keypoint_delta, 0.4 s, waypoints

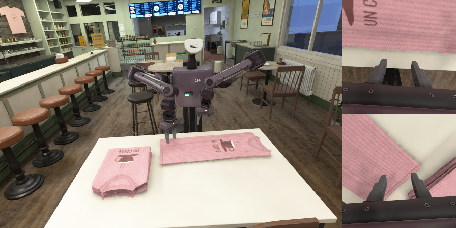R -39 595 952, 0 100 0, -63 0 -78, 48. L 173 619 1174, -14 99 9, -99 -14 -7, 48. Base. Camera 752, -3 42 91, 100 7 0

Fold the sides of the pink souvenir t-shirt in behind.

R500500500500501500500500500 L519504497534512482535494478 B500500500
